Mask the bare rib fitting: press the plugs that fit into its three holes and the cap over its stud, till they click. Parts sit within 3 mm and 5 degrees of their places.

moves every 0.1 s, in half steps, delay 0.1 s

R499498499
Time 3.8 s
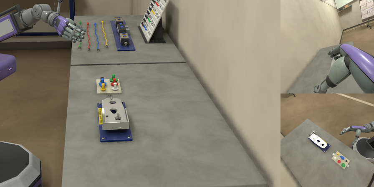C524 R438628699590544505509492401093t515490622i521603619m504605623r487605619l472601598e368623735

Rm500499500
Ri498500500m500485501r500493502l500498501
Ri496500500m500461494r500464501l501481507
Ri495500500m501442477r501442485l504457503
Rm502448466r503439464l509440482
Rm502470470r504461461l509451468
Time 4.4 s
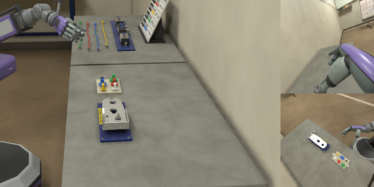C524 R438628699590544505509492401075t515490622i517603619m505556611r487559615l474571605e368623735

Ri499500500r503483472l507474470
Rm501497493l503492483
Rr500499495
B501497500
Rr500500498l501500499 B502490500
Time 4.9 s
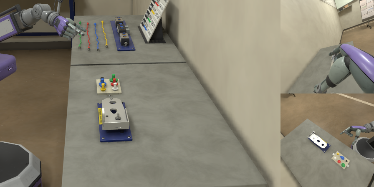C524 R438628699590544505509492401065t515490622i516603619m506536587r491531580l481532572e368623735

B504479500
B506469500
R499500496 B508459500
B509451500
R499500499 B510444500
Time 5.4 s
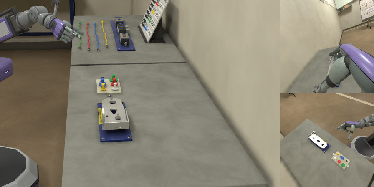C524 R436628684590544505509492401065t515490622i516603619m506536587r491532579l482532571e367623722

B512438500
B513434500
B513431500
B512432500
B512434500
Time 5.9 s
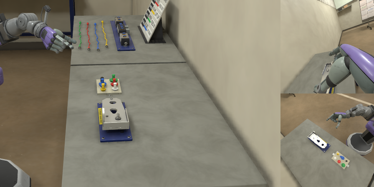C524 R433629650590544505509492401065t515490622i516603619m506536587r491532579l482532571e364623689

B512437500
B511441500
B510448500
B508457500
B507466500
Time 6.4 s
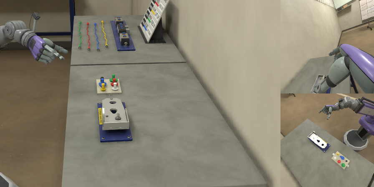C524 R430629618590544505509492401065t515490622i516603619m506536587r491532579l482532571e361623657

B505475500
B503486500
hold
hold
hold
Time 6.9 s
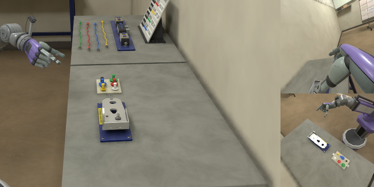C524 R429629610590544505509492401065t515490622i516603619m506536587r491532579l482532571e360623645

hold
hold
R506506514501500501500t500503500i500497501
R514512534501498504500t500507500i500494502
R522522555503496506500t500510500i500492502
R526526568504496507500t500511500i499490502
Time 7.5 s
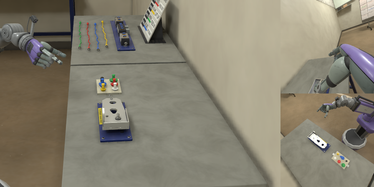C524 R430630613589545505510493401060t515493622i516601619m506536587r491532579l482532571e361623648

R530532580504496510500t500511500i499491502
R533534592506496511500t500511500
R530538595506496511500t500510500i500495501
R529538596506496511500t500508500i500493501
R526538596503496511500t500506500i500491501
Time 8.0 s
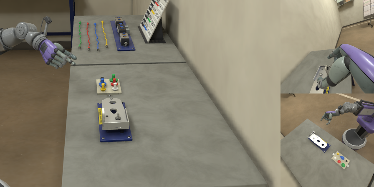C524 R438638633585551509513497401038t515510622i515589622m507536587r491532579l482532571e367626662

R523538599503496511500t500504500i500489501
R519538597503498511500t500504500i500489500
R518538599503498511500t500504500
R515538599501498510500t500506500
R512538599501496510500t500507500i500495500
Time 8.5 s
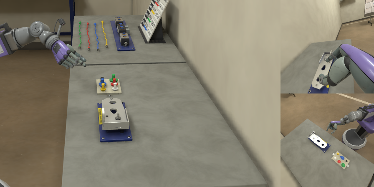C524 R444648658580559512514501401022t515517622i515574623m507536587r491532579l482532571e374630681

R509540599501496510500t500507500i500495500
R506540599500498508500t500503500
R502540598500498508500t500504500
R499542600500498508500t500504498i500494499r500500499l501500499
R495540599500498508500t500501500i500499500l501500500
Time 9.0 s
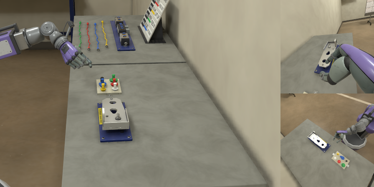C524 R446659683576564513515502401012t515525622i515568623m507536587r491532579l482532571e377636700

R494542598499498507500t500501500i500501500
R492540599499498507500l500500501
R491540598499498507500
R489534585497500506500
R489528568499500504500
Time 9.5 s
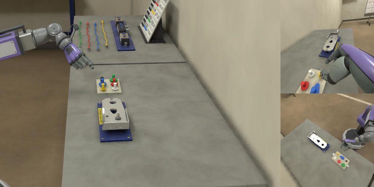C524 R445669708572569512516501401010t515527622i515568623m507536587r491532578l482532571e378642720

R492520551
R493514535500498503500
R496506518
hold
hold
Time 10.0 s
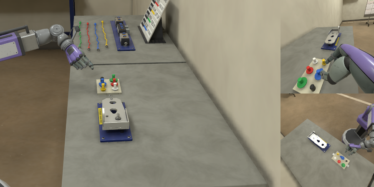C524 R443675720570571511516500401009t515527622i515568623m507536587r491532578l482532571e378646731

hold
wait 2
R497496497
R496496496
hold
hold
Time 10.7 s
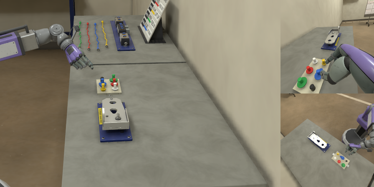C524 R442674720570571512516500401009t515527622i515568623m507536587r491532578l482532571e378646731

hold
R506510497
R513522496
R521534496
R524542496
R528552497
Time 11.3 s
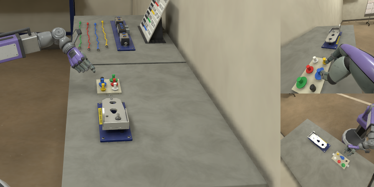C524 R446679719570571512516500401009t515527622i515568623m507536587r491532578l482532571e380649730

R531554497497500500500
R533548498
R528538500
R523526500
R514516500
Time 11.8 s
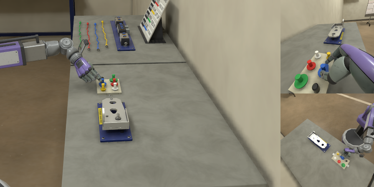C524 R453692719570571511516499401009t515527622i515568623m507536587r491532578l482532571e387659731

R508506500
hold
hold
Rt500504500i501496500
Rt500505500i501494499
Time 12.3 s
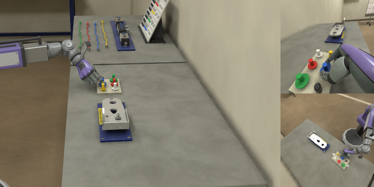C524 R455693719570571511516499401009t515527622i515568623m507536587r491532578l482532571e389661731

Rt500505500
Rt500505500
Rt500504500i500502500
Rt499504500i499503501
Rt499504500
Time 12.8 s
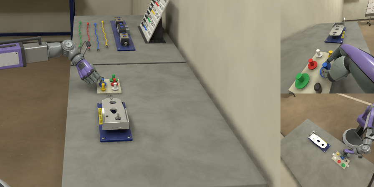C524 R455693719570571511516499401000t515535622i516563622m507536587r491532578l482532571e389661731

Rt500504500
Rt500499500i500498500
Ri501496499
Rt500499499i501495499
Ri500498500
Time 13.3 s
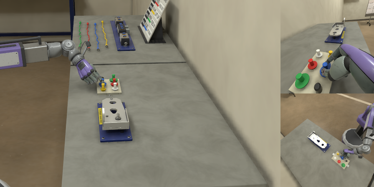C524 R455693719570571511516499401000t515535622i516562622m507536587r491532578l482532571e389661731

Ri499507501
Rt501509497i500499500m500499499r500499498l501500499
Rt502518494i502487497m500498496r500499496l502499496
Rt502522491i503480494
Rm500498496r500499496l502499496
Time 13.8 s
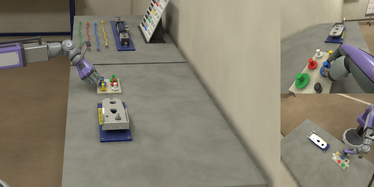C524 R455693719570571511516499401000t516539621i516562622m507535585r492531576l482531568e389661731

Rt502521491i503481494m500498496r500499496l502499496
R497488497m500498496r500499496l501499496
R499470499m500498496r500499496l501499496
R500450492m500499496r500499496l501500497
R503434480m500499496r500499496l501500497
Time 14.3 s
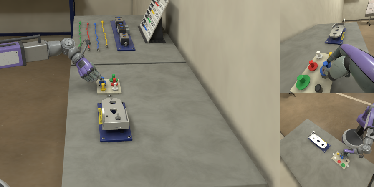C524 R455690719570571511516499401000t516540621i516562622m506534581r492529571l484530562e389659731

R508436455m500499496r500499496
R515452425m501499496r500499496l500501498
R520474402501500499500m501499496r500500496
R522488395m500499496r500500496l500501499
R522492392m500499496l500501499
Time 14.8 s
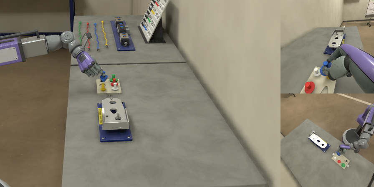C524 R459679703569571511517500401000t516541621i516562622m507533577r492528566l483531558e392649720

R522492392m500499496r500500497
R522492392m500499496
R522494392
R522494392m500500497
R520494391
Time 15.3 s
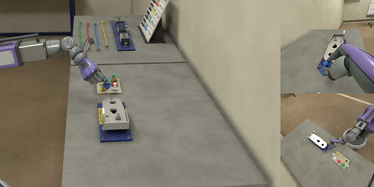C524 R464678677570571512517500401000t515541621i516563622m507532572r492528564l483531556e397648699

R522492392
R522492392
R522494392
R520494391
R519500404
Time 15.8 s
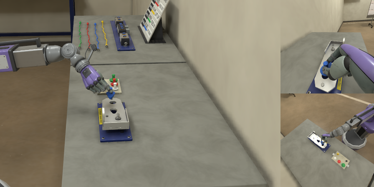C524 R470676651570571512517500401000t515541621i516563622m507532570r492528564l483531556e403647676

R515510419
R511520441
R504524462
R501520482
R499510493
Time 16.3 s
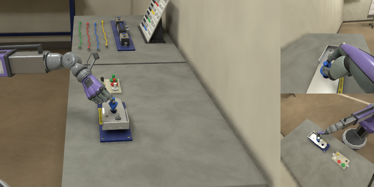C524 R474681635570571512517500401000t515541621i516563622m507532570r492528564l483531556e407650661

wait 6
R497496500
hold
hold
hold
R500500500500496500500
R501502501496488501500
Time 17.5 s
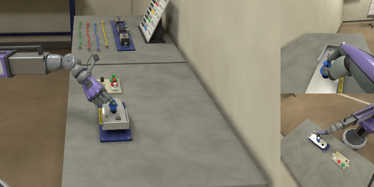C524 R474681634570571511516499401000t515541621i516563622m507532570r492528564l483531556e407651661

R501506501494484500500
R499508501
R497510500
R497510500
R499510499
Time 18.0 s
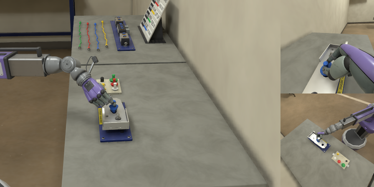C524 R474683635569571515524497403000t515541621i516563622m507532570r492528564l483531556e406653659

R499510499
R499510499
R497510500
R497512500
R496520499t499513494
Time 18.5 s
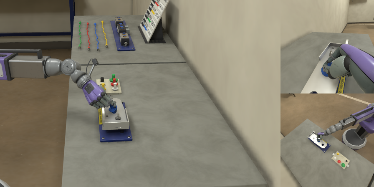C524 R474685635569571515524497403000t518547619i517555621m507533570r492528564l483531556e406655659

R499498499500500500500i502487495
R497498500501500501500
Rt498514493i502487495
hold
hold
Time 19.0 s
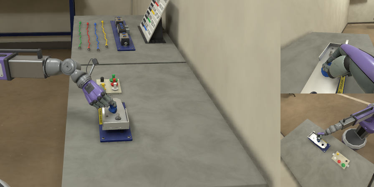C524 R474685635569571515524497403000t520548619i517555621m507533570r492528564l483531556e406655659

Ri503485495
hold
R496498501t498514493
R496492501t498516493i502482493
R497490500
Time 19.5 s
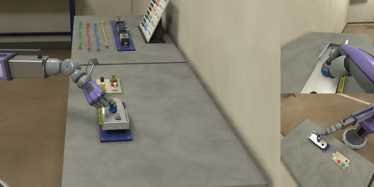C524 R474685635569571515524497403000t520548619i519557621m507533570r492528564l483531556e406655659

Rt497513495i499485495
Rt496507498i495492497r500500498
Rt496506498i495493498
R497500500t498508497i499491497
Rt499511495i501488496
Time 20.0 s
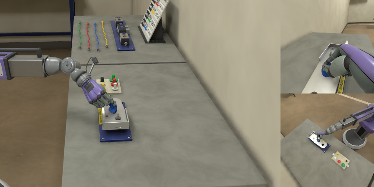C524 R474684635569571515524497403000t518547621i518557621m507533570r492528564l483531556e406653659

Rt500513494i502485495
Rt500515493i503483494
R497500500t500517491i502481493
R497496500t500518491i502481492
R497492500
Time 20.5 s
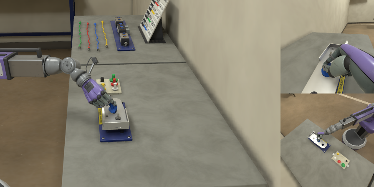C524 R474684635569571515524497403000t518547621i519557621m507533571r492528564l483531556e406654659

R499496499t501517491
hold
R499498499i503481493
Rt500510495i502487496m500500502r499501502l501500503
Rt498494500i498499500m500501506r499502506l500500504
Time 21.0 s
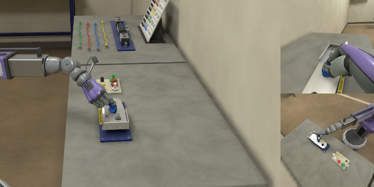C524 R474683635569571515524497403000t518548620i519557621m507533571r492528564l483531556e406653659

R497498500t497482501i494508501m500501509r499501508l500500510
Rt497481501i497511501m500502513r500500507l500500508
Ri497511501m500503511r500500506l500500505
Ri498505501r500501504l500500502
Rl500501502
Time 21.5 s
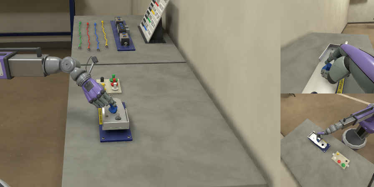C524 R474683635569571515524497403006t515530621i515567623m506535584r492529574l483531565e406653659

Rr500502503l500501505
R491490497
R482484496503502497500l500501502
R472482495506506491500l500501502
R467488493511512486500
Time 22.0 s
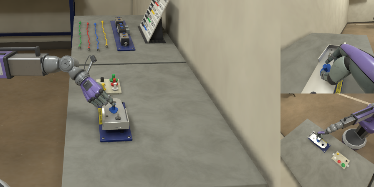C524 R472681635569570515523498403010t515527621i515568623m506537586r492532578l482532569e404652659

R467494493515516479500l500500501
R469500492518518476500
R473502493517516477500
R479504493514514483500
R484502496510512487500
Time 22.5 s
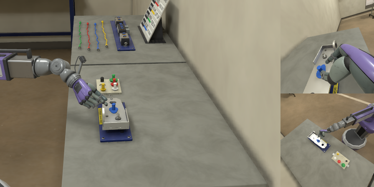C524 R466680633582555513511507401010t515527621i515568623m506537586r492532579l482532570e395655660

R489500497508508491500
hold
hold
hold
R503500500497498503500
R507500501494496509500
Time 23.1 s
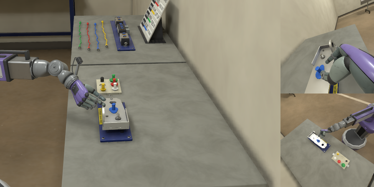C524 R464681633585551512507512401010t515527621i515568623m506537586r492532579l482532570e393657660

R513500501492494514500
R516500501487492518500
R521502501485490521500
R525506503485490524500
R528512505489492520500
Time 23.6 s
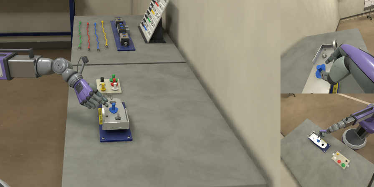C524 R467682633578562512512504401010t515527621i515568623m506537586r492532579l482532570e398654660

R527516504492494514500
R521516504494496509500
R513510501
R506504500
hold
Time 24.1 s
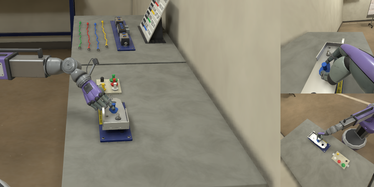C524 R473686634570571511516499401010t515527621i515568623m506537586r492532579l482532570e407655661

hold
Rt501502500i501495499
Rt501504500i501494499
Ri500496500
Rt500503500i500501500
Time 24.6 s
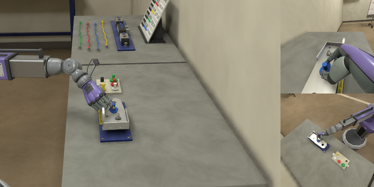C524 R474686634570571511516499401005t515530621i516563622m506537586r492532579l482532570e407655661

Rt500503500i500501500
Rt499503501i500498500
Rt500503501
Rt500504500i500500501
Rt500505500i500499500
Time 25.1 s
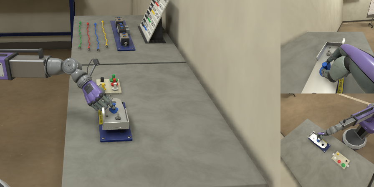C524 R474686634570571511516499401001t515534622i516562622m506537586r492532579l482532570e407655661

Rt500505500i501495499
Rt500505500
Rt501504498r500499499
Rt501512494i501489497m500498497r500499496l501500498
Rt502519490i503481494m500498496l501499496
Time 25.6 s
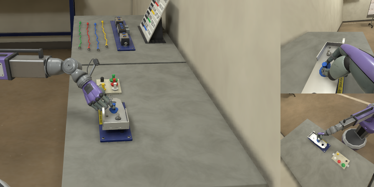C524 R474686634570571511516499401000t515537622i516561622m506537586r492532578l482532570e407655661

Rt502520490i503480493m500498496r500499496l502499496
Rt502519491m500498496r500499496l502499496
Rm500498496r500499496l501499496
Rm500499496r500499496l501499496
Rm500499496r500499496l501499496
R497500500m500499496r500499496l501500497
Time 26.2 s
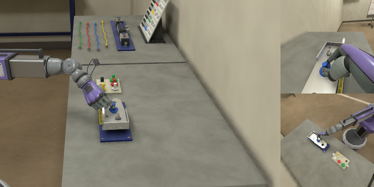C524 R474686634570571511516499401000t515538621i516560622m506534579r492530572l484530562e407655661

R497504500m500499496r500499496l500500498
R499508499m500499496r500499496l500500498
R499510499m500499496r500499496l500501498
R499514499t502519492m500499496r500500496
R500518500
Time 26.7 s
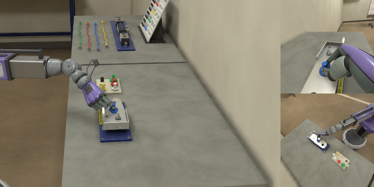C524 R473687634570571511516499401000t516538621i516560622m507532573r492528567l483530558e407656661

R500522500m500500497r500500497
R501524499
R501526499
R501500499500500500500
hold
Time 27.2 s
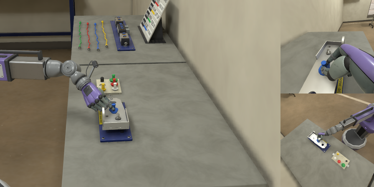C524 R473688634571570511516498401000t519539621i516560622m507532570r492528565l483531557e406657661

R503502500501500501500
hold
R501504499
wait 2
R501500499
R501496499
